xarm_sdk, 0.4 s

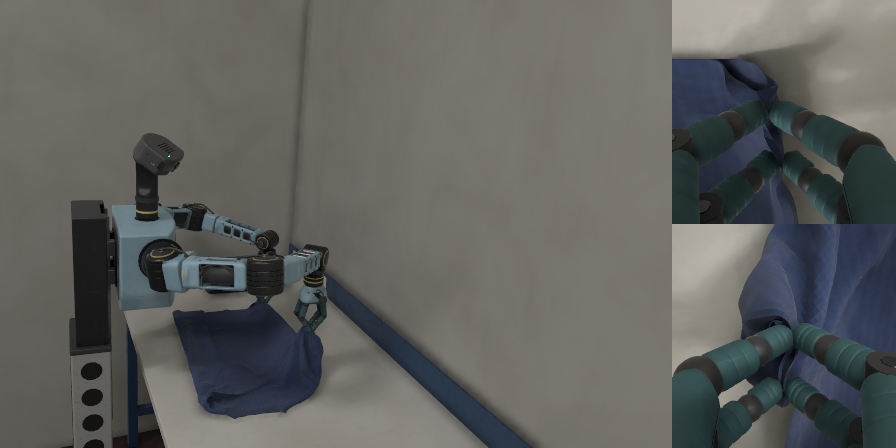R 509 -196 955, 1 0 -100, -100 -1 -1, 0, tips 18 -2 130, 19 12 131, -19 7 129, -19 -8 129. L 495 230 866, 0 0 -100, 100 -4 0, 0, tips 18 -1 130, 19 -16 130, -19 -10 132, -19 6 132. Base. Camera -143 -1716 1750, 41 87 -27, 91 -40 9
right.set_servo_cartesian([508.6, -195.8, 954.9, -179.4, -0.1, -89.2])
right.set_gripper_position(0)
right.move_thumb(18.0, -2.1, 129.8)
right.move_index(18.6, 12.0, 130.8)
right.move_middle(-18.6, 7.2, 128.9)
right.move_ring(-18.6, -8.3, 128.6)
left.set_servo_cartesian([495.5, 229.7, 866.3, 180.0, -0.1, 88.0])
left.set_gripper_position(0)
left.move_thumb(18.4, -0.7, 130.2)
left.move_index(18.6, -16.5, 130.0)
left.move_middle(-18.6, -9.8, 132.0)
left.move_ring(-18.6, 5.5, 132.1)
base.move(0.0, 0.0, 0.0)

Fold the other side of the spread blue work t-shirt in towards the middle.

right.set_servo_cartesian([506.5, -195.6, 956.4, -179.7, 0.0, -89.7])
right.move_thumb(18.2, 13.1, 121.0)
right.move_index(18.6, -13.2, 117.5)
right.move_middle(-18.6, -12.2, 117.8)
right.move_ring(-18.6, 10.7, 118.6)
left.set_servo_cartesian([495.1, 229.8, 866.7, 180.0, 0.0, 88.0])
left.move_thumb(18.5, -15.2, 121.7)
left.move_index(18.6, 7.0, 119.5)
left.move_middle(-18.6, 19.1, 115.9)
left.move_ring(-18.6, -20.8, 115.9)
base.move(-0.1, 0.0, 0.0)
